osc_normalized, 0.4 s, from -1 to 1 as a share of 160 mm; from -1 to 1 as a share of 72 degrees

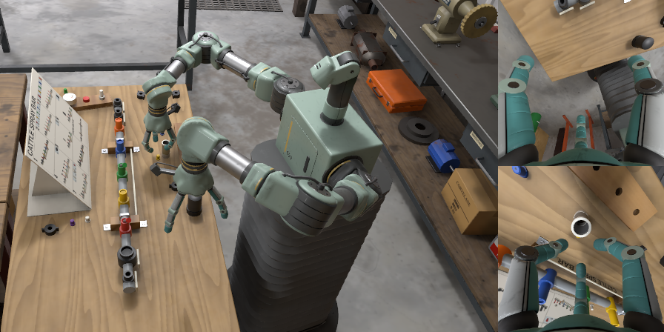R 425 -377 959, 0 0 -100, 4 100 0, 46, tips 0 -31 146, 27 15 146, -26 15 146. L 481 126 1213, 0 0 -100, 0 -100 0, 142, tips 0 82 147, 71 -41 147, -71 -41 147. Base. Camera 768 855 2154, -36 -61 -70, -91 39 13

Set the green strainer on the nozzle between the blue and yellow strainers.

[0.352, 0.206, 0.368, -0.004, 0.002, -0.038, 0.33, 0.000, 0.000, 0.000, 0.000, 0.000, 0.000, 0.000, 0.000, 0.000, 0.000, 0.000, 0.000, 0.000, 0.000, 0.000, -1.00, 0.000, 0.000, 0.000, 0.000, 0.000, 0.000, 0.000, 0.000, 0.000, 0.000, 0.000, 0.000]
